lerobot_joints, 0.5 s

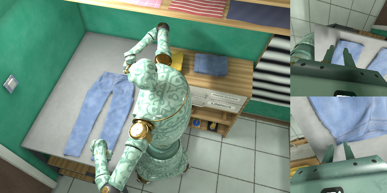R joints 108 82 -124 135 -133 85 -59, 323 -342 65, 1 0 -100, 100 0 1, 31. L joints 83 84 -100 141 94 -89 -4, 292 324 62, 0 0 -100, 100 -1 0, 31. Torso joints 298. Base. Camera -102 700 1501, 16 -51 -84, -96 -27 -2
{"right_j1.pos": 108.0, "right_j2.pos": 82.2, "right_j3.pos": -124.1, "right_j4.pos": 135.0, "right_j5.pos": -132.7, "right_j6.pos": 84.8, "right_j7.pos": -58.9, "right_grip.pos": 28, "left_j1.pos": 82.6, "left_j2.pos": 84.4, "left_j3.pos": -100.4, "left_j4.pos": 141.1, "left_j5.pos": 94.3, "left_j6.pos": -89.2, "left_j7.pos": -4.5, "left_grip.pos": 28, "t1.pos": 298.4, "forward.pos": 0.0, "left.pos": 0.0, "turn_left.pos": 0.0}

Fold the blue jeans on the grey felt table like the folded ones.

{"right_j1.pos": 102.5, "right_j2.pos": 79.4, "right_j3.pos": -125.5, "right_j4.pos": 131.6, "right_j5.pos": -134.5, "right_j6.pos": 77.8, "right_j7.pos": -55.0, "right_grip.pos": 28, "left_j1.pos": 78.4, "left_j2.pos": 81.6, "left_j3.pos": -102.1, "left_j4.pos": 137.2, "left_j5.pos": 87.6, "left_j6.pos": -83.5, "left_j7.pos": -5.6, "left_grip.pos": 28, "t1.pos": 298.4, "forward.pos": 0.0, "left.pos": 0.0, "turn_left.pos": 0.0}
